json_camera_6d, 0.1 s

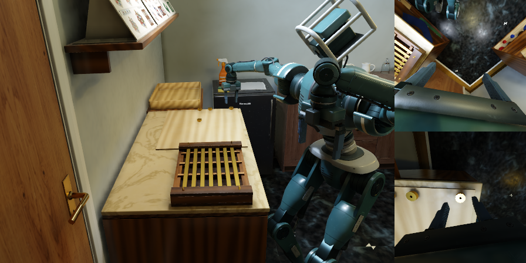R 213 -192 2063, 4 92 39, 97 -13 21, 54. L 334 41 905, 5 92 39, 47 32 -82, 110. Base. Camera 708, -4 -92 -39
{"right": {"position": [0.213, -0.192, 2.063], "rotation": [-0.242, -0.375, 0.895, 0.970, -0.129, 0.208], "gripper": 0.054}, "left": {"position": [0.334, 0.041, 0.905], "rotation": [0.879, -0.228, 0.419, 0.475, 0.324, -0.818], "gripper": 0.110}, "base": [0.000, 0.000, 0.000]}

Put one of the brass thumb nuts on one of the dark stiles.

{"right": {"position": [0.214, -0.176, 2.068], "rotation": [-0.233, -0.370, 0.899, 0.971, -0.131, 0.197], "gripper": 0.044}, "left": {"position": [0.334, 0.041, 0.905], "rotation": [0.879, -0.228, 0.419, 0.475, 0.324, -0.818], "gripper": 0.110}, "base": [0.000, 0.000, 0.000]}
